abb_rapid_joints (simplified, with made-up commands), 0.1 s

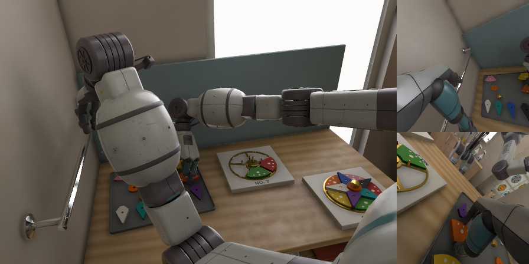R joints 74 27 -71 45 105 -97 -135, 755 -225 26, 10 18 -98, -83 55 2, 33, tips 21 19 153, 22 92 154, 9 54 88. L joints 54 -10 -6 106 -10 -115 3, 723 71 360, 0 0 -100, -100 0 0, 119, tips 21 14 152, 30 -130 154, 6 -130 154. Torso joints 561. Base. Camera 104 377 723, 60 -63 -50, -74 -67 -5
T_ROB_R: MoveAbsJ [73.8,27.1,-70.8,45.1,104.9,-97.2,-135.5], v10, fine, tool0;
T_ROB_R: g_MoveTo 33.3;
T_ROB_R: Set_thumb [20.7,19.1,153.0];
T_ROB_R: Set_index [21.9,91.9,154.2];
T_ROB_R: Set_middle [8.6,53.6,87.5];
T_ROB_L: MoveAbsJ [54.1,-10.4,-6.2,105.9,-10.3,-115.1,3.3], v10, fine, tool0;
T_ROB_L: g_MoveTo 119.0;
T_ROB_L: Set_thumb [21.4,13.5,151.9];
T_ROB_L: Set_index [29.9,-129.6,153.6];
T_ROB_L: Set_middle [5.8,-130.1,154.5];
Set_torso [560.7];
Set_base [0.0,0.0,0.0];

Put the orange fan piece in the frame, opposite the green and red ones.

T_ROB_R: MoveAbsJ [74.0,27.5,-70.5,45.8,105.0,-97.6,-134.9], v40, fine, tool0;
T_ROB_R: g_MoveTo 18.4;
T_ROB_R: Set_thumb [21.4,24.6,152.3];
T_ROB_R: Set_index [22.6,86.4,153.5];
T_ROB_R: Set_middle [8.6,53.5,83.5];
T_ROB_L: Set_index [30.0,-129.6,153.6];
Set_base [-0.1,0.1,0.0];
